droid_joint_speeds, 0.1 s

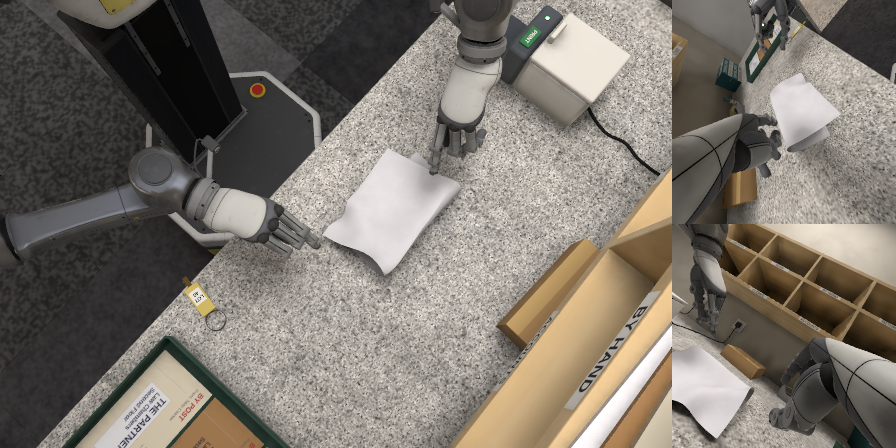R joints 1 48 -58 122 -65 -47 98, 466 -142 111, 68 20 -71, 68 19 71, 24, tips 14 23 134, 16 79 135, 7 47 80, -11 43 72. L joints 100 55 -143 118 -15 -19 82, 544 177 116, 30 24 -92, -24 96 17, 1, tips 29 -98 104, 30 -144 116, 5 -87 136, -13 -60 120. Torso joints 850. Camera 623 -233 953, -15 17 -97, 75 66 -1

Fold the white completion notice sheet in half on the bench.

[0.00, 0.00, 0.00, 0.00, 0.00, 0.00, 0.00, 0.77, 0.000, 0.000, 0.000, 0.000, 0.000, 0.000, 0.000, 0.000, 0.000, 0.000, 0.000, 0.000, 0.00, 0.00, 0.00, 0.00, 0.00, 0.00, 0.00, 0.63, 0.000, 0.000, 0.000, 0.000, 0.000, 0.000, 0.000, 0.000, 0.000, -0.001, -0.075, -0.074, 0.000]
